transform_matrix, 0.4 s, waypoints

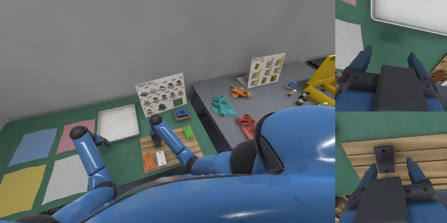R 439 -56 879, 0 0 -100, 8 -100 0, 76. L 464 336 907, 0 0 -100, -1 -100 0, 94. Base. Head -17 54. Camera 99 -21 1657, 55 -17 -81, -30 -95 0
right matrix: 0.997 0.077 0.003 0.439 0.077 -0.997 -0.002 -0.056 0.003 0.002 -1.000 0.879; gripper: 0.076
left matrix: 1.000 -0.010 0.002 0.464 -0.010 -1.000 0.001 0.336 0.002 -0.001 -1.000 0.907; gripper: 0.094
base: 0.000 0.000 0.000
head: -0.302 0.951

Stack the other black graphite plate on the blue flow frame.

right matrix: 1.000 -0.032 -0.001 0.427 -0.032 -0.999 0.004 -0.037 -0.001 -0.004 -1.000 0.850
left matrix: 1.000 -0.015 0.014 0.465 -0.015 -1.000 0.003 0.337 0.014 -0.003 -1.000 0.907
head: -0.303 0.951
